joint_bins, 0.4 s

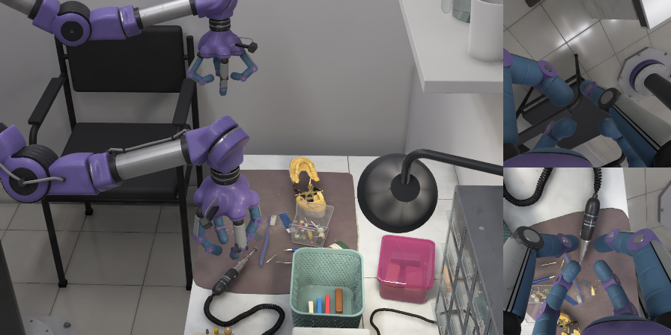R joints 37 21 67 66 -133 -66, 664 -462 105, 0 0 -100, -27 96 0, 35, tips 0 -28 177, 26 0 177, 0 26 177, -27 0 177. L joints 50 -1 51 52 -127 140, 738 205 117, -1 -14 -99, 4 -99 14, 14, tips 0 0 179, 34 0 132, 0 -34 132, -34 0 132. Camera 533 -1718 1186, 12 81 -57, 99 -16 -2

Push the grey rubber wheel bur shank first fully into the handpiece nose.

128 128 128 128 128 128 55 128 128 128 128 128 128 128 128 128 128 128 128 132 120 105 155 157 136 18 128 128 128 128 128 128 128 128 128 128 128 128
